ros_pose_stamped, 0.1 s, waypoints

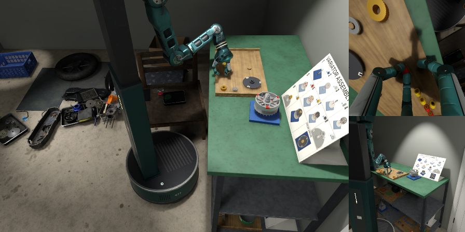R 434 -57 32, 9 -6 -99, -5 100 -6, 26, tips 0 -14 153, 30 17 152, -13 8 153. Base. Camera -290 -1075 964, 25 65 -72, 91 -42 -6
pose: {position: {x: 0.4336, y: -0.0570, z: 0.0316}, orientation: {x: -0.028, y: 0.998, z: -0.029, w: 0.044}}
gripper: {position: 0.0263}
thumb: {thumb_x: 0.0000, thumb_y: -0.0143, thumb_z: 0.1531}
index: {index_x: 0.0302, index_y: 0.0174, index_z: 0.1524}
middle: {middle_x: -0.0132, middle_y: 0.0076, middle_z: 0.1531}
base: {forward: 0.0000, left: 0.0000, turn_left: 0.000}

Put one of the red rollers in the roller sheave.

pose: {position: {x: 0.4338, y: -0.0592, z: 0.0379}, orientation: {x: -0.024, y: 0.998, z: -0.026, w: 0.043}}
gripper: {position: 0.0120}
thumb: {thumb_x: 0.0000, thumb_y: -0.0072, thumb_z: 0.1499}
index: {index_x: 0.0303, index_y: 0.0175, index_z: 0.1524}
middle: {middle_x: -0.0023, middle_y: 0.0007, middle_z: 0.1471}
base: {forward: 0.0000, left: 0.0000, turn_left: 0.001}
